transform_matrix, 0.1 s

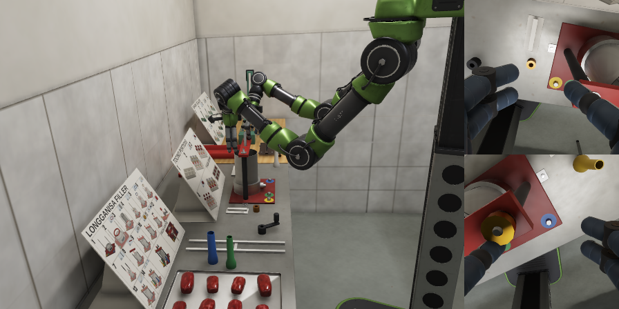R 661 -202 1038, -1 0 -100, -8 -100 0, 67, tips 0 -41 146, 12 43 147, -12 43 147. L 629 77 1077, -3 1 -100, 42 -91 -2, 40, tips 0 29 146, 12 -28 147, -12 -28 147. Base. Camera -4 1304 1567, 43 -83 -36, -90 -44 -5
right matrix: 0.997 -0.083 -0.006 0.661 -0.083 -0.997 0.000 -0.202 -0.006 0.000 -1.000 1.038; gripper: 0.067; thumb: 0.000 -0.041 0.146; index: 0.012 0.043 0.147; middle: -0.012 0.043 0.147
left matrix: 0.907 0.420 -0.026 0.629 0.420 -0.907 0.005 0.077 -0.022 -0.016 -1.000 1.077; gripper: 0.040; thumb: 0.000 0.029 0.146; index: 0.012 -0.028 0.147; middle: -0.012 -0.028 0.147
base: 0.000 0.000 0.000

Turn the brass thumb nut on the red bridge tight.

right matrix: 0.996 -0.088 -0.001 0.687 -0.088 -0.996 0.000 -0.194 -0.001 0.000 -1.000 1.038; gripper: 0.073; thumb: 0.000 -0.047 0.146
left matrix: 0.907 0.420 -0.027 0.631 0.420 -0.907 0.005 0.077 -0.022 -0.016 -1.000 1.075; thumb: 0.000 0.028 0.146; middle: -0.012 -0.029 0.147
base: 0.000 0.000 0.001
